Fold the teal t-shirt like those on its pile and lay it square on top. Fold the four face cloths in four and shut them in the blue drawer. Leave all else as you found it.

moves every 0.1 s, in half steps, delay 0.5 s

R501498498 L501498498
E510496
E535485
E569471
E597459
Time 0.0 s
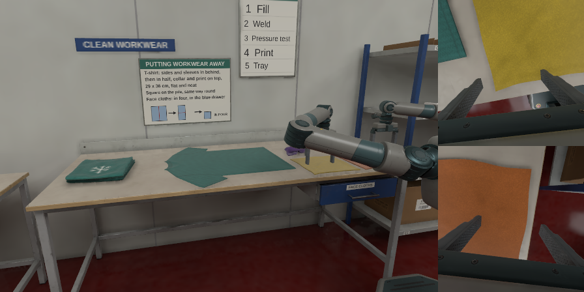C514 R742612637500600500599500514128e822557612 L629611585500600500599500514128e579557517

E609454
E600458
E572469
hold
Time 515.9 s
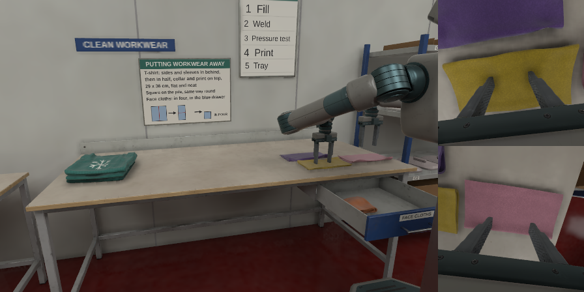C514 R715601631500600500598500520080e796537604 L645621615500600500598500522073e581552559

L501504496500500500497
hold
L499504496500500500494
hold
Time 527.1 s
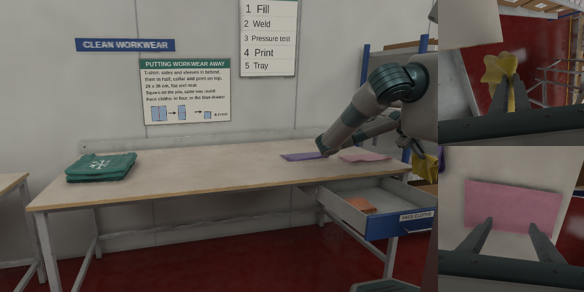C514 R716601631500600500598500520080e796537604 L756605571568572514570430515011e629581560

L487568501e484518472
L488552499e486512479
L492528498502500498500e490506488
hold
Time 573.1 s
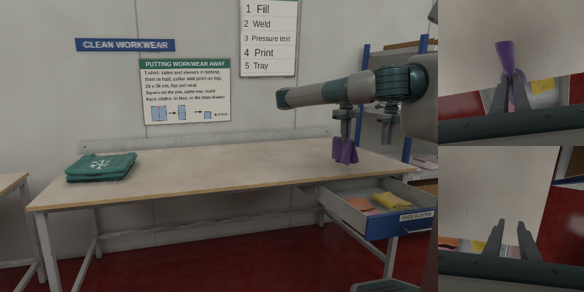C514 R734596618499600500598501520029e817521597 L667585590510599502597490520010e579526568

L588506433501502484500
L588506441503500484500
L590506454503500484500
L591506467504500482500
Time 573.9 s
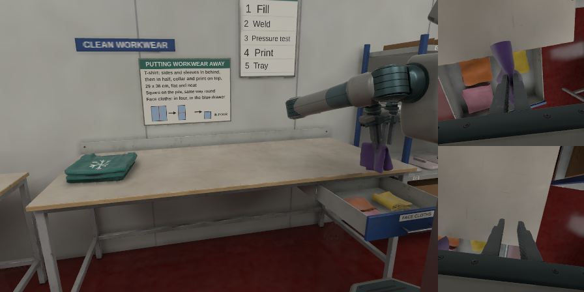C514 R734596618499600500598501520029e817521597 L695587566526596506594473519010e597539575

L605506507506500473500
L607508507506500473500
L607510507506500471500e548556486
L603512508506500471500
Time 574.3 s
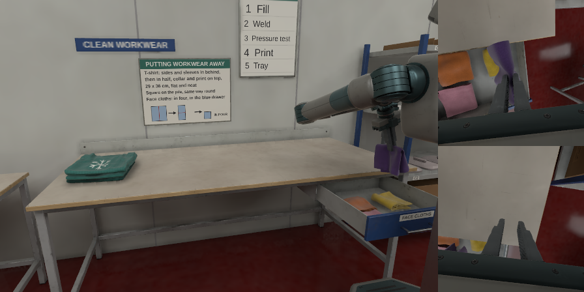C514 R735596618499600500598501520029e817521597 L711589563536593508591463519010e608546577

L595516506508500473500
L587522505507500475500
L582536497507500477500
L578554490505500479500
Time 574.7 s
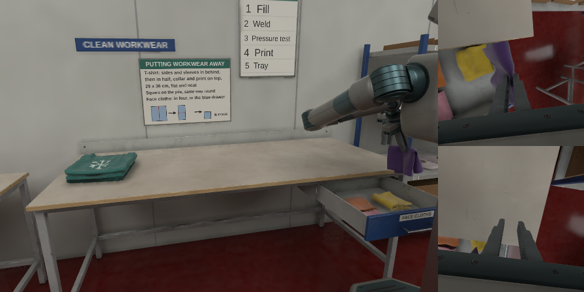C514 R735596618499600500598501520029e817521597 L729591564549586510585450518010e618555576

L572570481504500480500e530576449
L563580473504500482500e525576442
L549582464505500487500e515574440
L533580454505500489500e508570436
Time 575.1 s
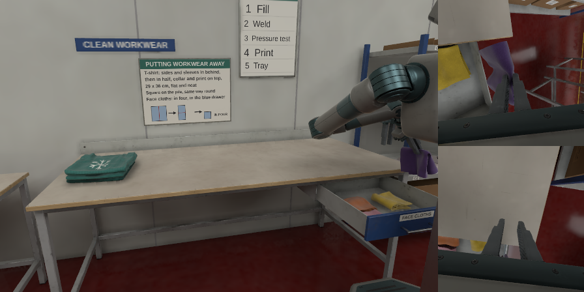C514 R734596618499600500598501520029e817521597 L746594565562578512576437516010e625565572

L521574441e504566433
L515572430501500494500e505564431
L513568421e507562430
L512566417e508560428
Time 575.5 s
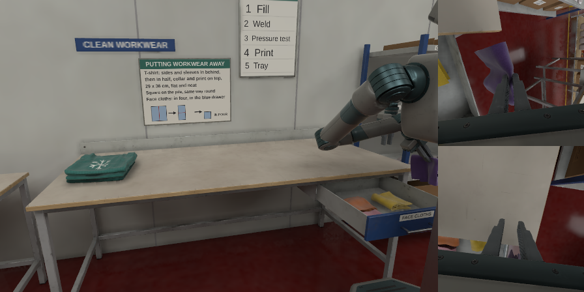C514 R735596618499600500598501520029e817521597 L758606562569571514569429514010e630578563

L507560422e502552433
R498498498 L500554433500500498500e497542440
L495540448e492530453
L492530461e489520467
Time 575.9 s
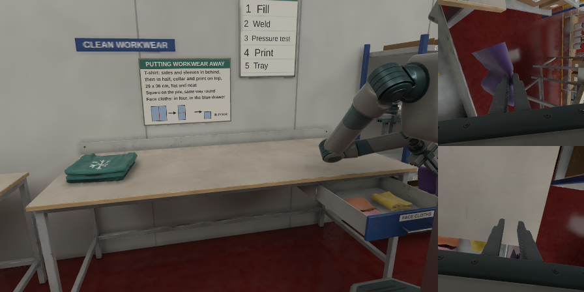C514 R734596618499600500598501520029e817521597 L762619553572568515566426513010e631589552

L493516476e492510480
Le493504492
hold
hold
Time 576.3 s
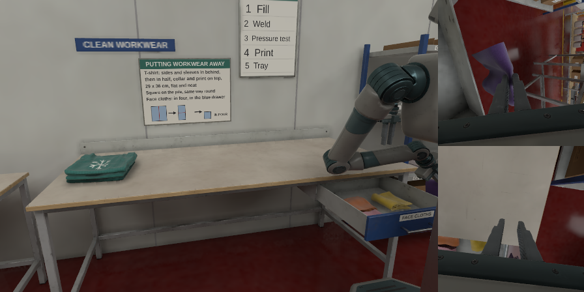C514 R735596618499600500598501520029e817521597 L763629540573567515566426513010e631597541

hold
hold
hold
hold
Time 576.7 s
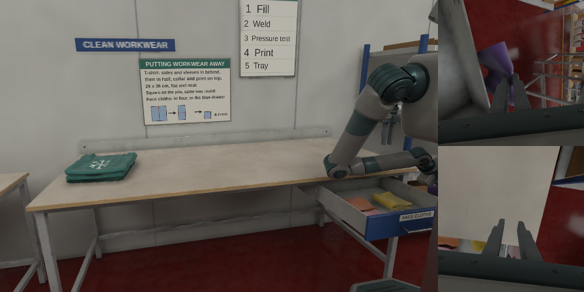C514 R734596618499600500598501520029e817521597 L762632536573567515566426513010e630599538

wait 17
L493498496
L485498495
L473500490
L466500488502498498500
L456502484e458498487
L450504483e452496487
L448506485e447492489
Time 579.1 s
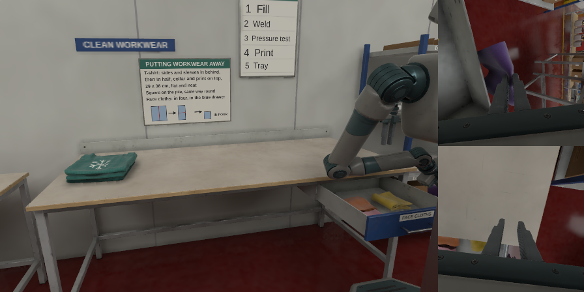C514 R734596618499600500598501520029e817521597 L761632536573567514566426513010e629599538

L448510487500500500500
L446512486
L446514486500500502500
L448518487
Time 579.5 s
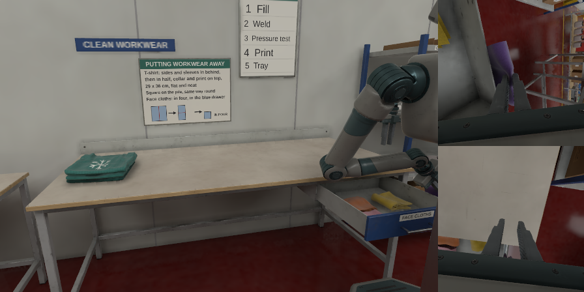C514 R734596618499600500598501520029e817521597 L755633534573567516565425513010e623599536

L450522487500500502500
L452528487500500502500e454490486
L455530488500500502500e458490487
L457534489499500504500
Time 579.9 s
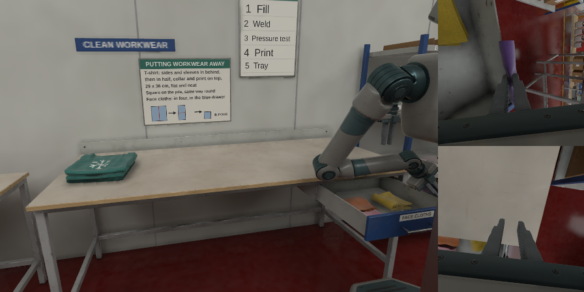C514 R734596618499600500598501520029e817521597 L746635532573567516566426513010e614598532

L459536489
L459540489
L459542489500500502500
L461542490500500502500
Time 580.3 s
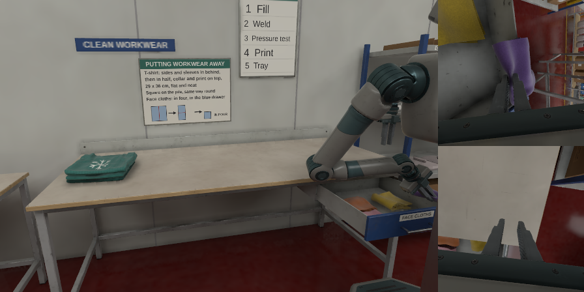C514 R734596618499600500598501520029e817521597 L738639531572568515567427514010e605597529

L463542490500500502500
L463538490500500502500e470490485
L459532489e468486487
L457522489
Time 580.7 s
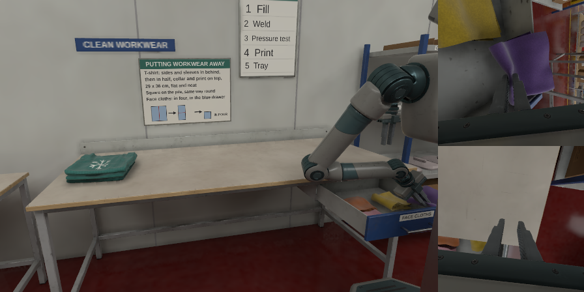C514 R734596618499600500598501520029e817521597 L731646529571569515568428514010e599596525

L451516489
L454510488
L455506488
L463502490
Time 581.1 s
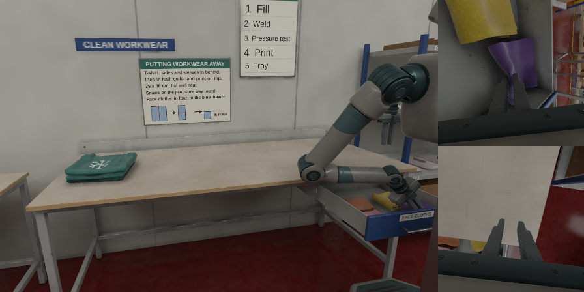C514 R734596618499600500598501520029e817521597 L725653528570570515569429514010e594595522

L471500492
L483500494
hold
hold
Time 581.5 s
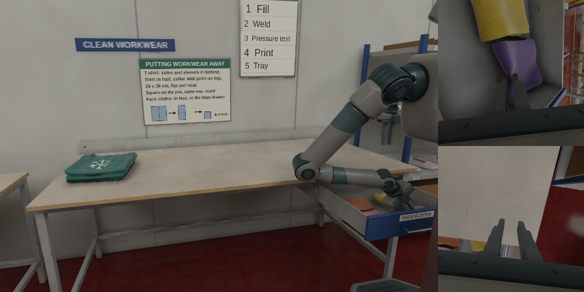C514 R734596618499600500598501520029e817521597 L717655526570570515569429514010e587592518

hold
hold
hold
hold
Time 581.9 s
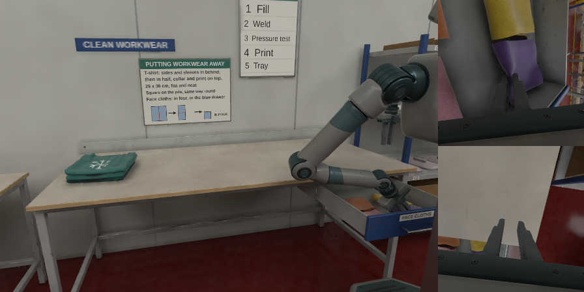C514 R734596618499600500598501520029e817521597 L713655525570570515569429514010e584591516

hold
L500498500
L500498500500500502503
hold
L500496498500500502511
hold
L500494498500500500503
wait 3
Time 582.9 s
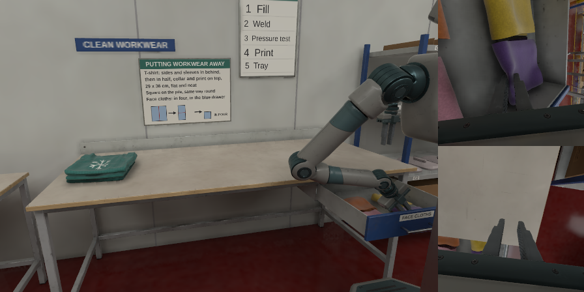C514 R734596618499600500598501520029e817521597 L713655526569571515569429515023e584591517

L492492498e492492508
L484484497e484486507
L473472494e471476504
L463462492
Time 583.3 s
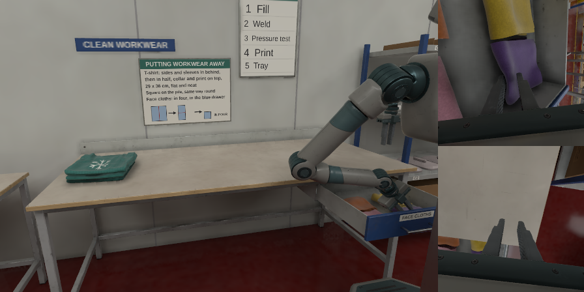C514 R734596618499600500598501520029e817521597 L713655525569571514569430515026e584591517

L457450491499504504500
L457444493500506508500
L463446500499514512500
L471452504500524518500
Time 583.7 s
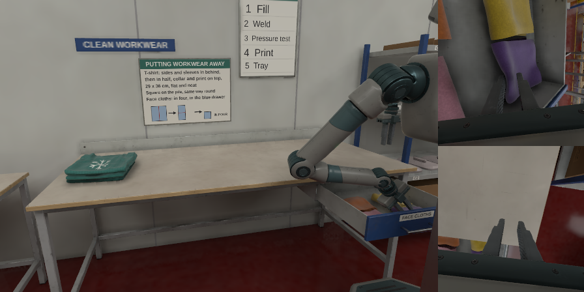C514 R734596618499600500598501520029e817521597 L711653525569571515569430515026e582589517

L477458511500530520500e510438621
L481462514499532524500e524432632
L482466519499532524500e533428632
L484468519499532524500e540424625
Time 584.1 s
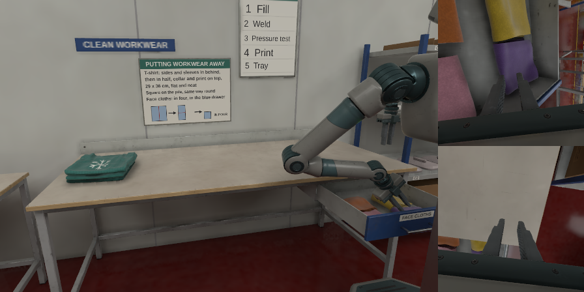C514 R734596618499600500598501520029e817521597 L704644524567573512572432512026e576582520

L486472515499534524500
L489474514499534524500
L490476508500534520500
L489478504501536516500
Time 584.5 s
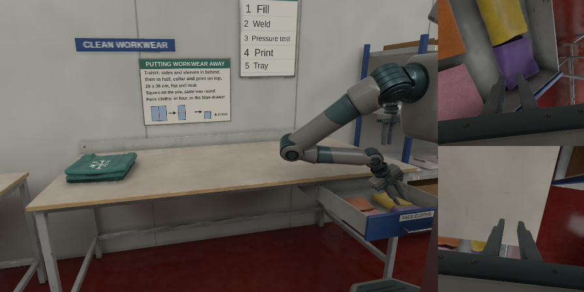C514 R734596618499600500598501520029e817521597 L700637527558581502581442499026e578572539

L490480498499538512500
L493482496498538508500
L495482495497538505500e540428562
L493482494497538503500e541424558
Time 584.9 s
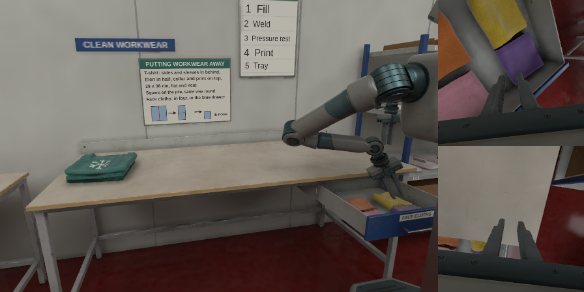C514 R734596618499600500598501520029e817521597 L698633530546588492587453483026e587560558

L493482492497540503500
L494484490499540504500
L496486489499540504500
L497488487499538504497
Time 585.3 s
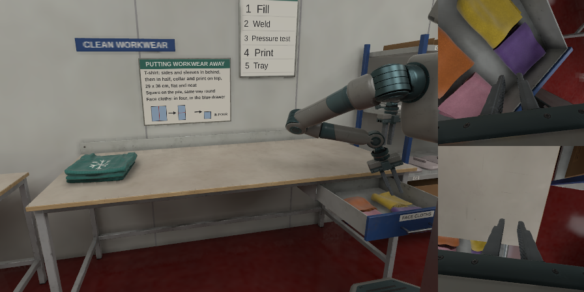C514 R734596618499600500598501520029e817521597 L697630530538591482583458464026e594549569

L497490487497536503500
L499492485497532503500
L499496485497526503500
L499498487500518502500
